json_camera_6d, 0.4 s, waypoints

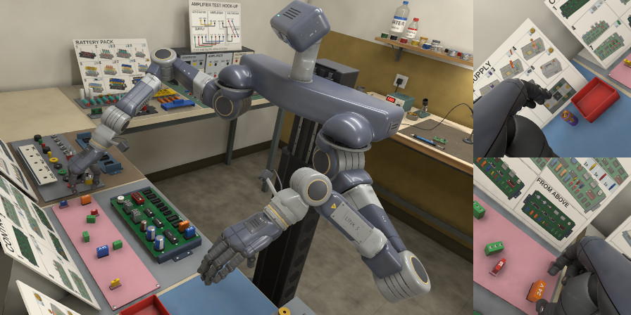R -469 98 1099, -14 87 48, -72 24 -65, 22, tips 15 21 124, 15 72 125, 6 44 74, -10 41 66, -21 39 60. L -17 225 733, -31 87 38, 82 4 57, 96, tips 15 12 123, 21 -106 124, 4 -106 125, -13 -107 122, -28 -104 102. Base. Camera 741, 14 -87 -48
{"right": {"position": [-0.469, 0.098, 1.099], "rotation": [0.675, 0.439, -0.593, -0.724, 0.242, -0.646], "gripper": 0.022, "thumb": [0.015, 0.021, 0.124], "index": [0.015, 0.072, 0.125], "middle": [0.006, 0.044, 0.074], "ring": [-0.010, 0.041, 0.066], "little": [-0.021, 0.039, 0.060]}, "left": {"position": [-0.017, 0.225, 0.733], "rotation": [-0.480, -0.484, 0.732, 0.822, 0.044, 0.568], "gripper": 0.096, "thumb": [0.015, 0.012, 0.123], "index": [0.021, -0.106, 0.124], "middle": [0.004, -0.106, 0.125], "ring": [-0.013, -0.107, 0.122], "little": [-0.028, -0.104, 0.102]}, "base": [0.000, 0.000, 0.000]}

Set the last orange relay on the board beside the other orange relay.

{"right": {"position": [-0.473, 0.116, 1.111], "rotation": [0.686, 0.435, -0.584, -0.715, 0.249, -0.654], "gripper": 0.023, "thumb": [0.015, 0.023, 0.124], "index": [0.015, 0.071, 0.125], "middle": [0.006, 0.043, 0.075], "ring": [-0.010, 0.041, 0.066], "little": [-0.021, 0.039, 0.060]}, "left": {"position": [-0.017, 0.226, 0.733], "rotation": [-0.480, -0.484, 0.732, 0.822, 0.044, 0.568], "gripper": 0.096, "thumb": [0.015, 0.012, 0.123], "index": [0.021, -0.106, 0.124], "middle": [0.004, -0.106, 0.125], "ring": [-0.013, -0.107, 0.122], "little": [-0.028, -0.104, 0.102]}, "base": [0.000, 0.000, 0.000]}
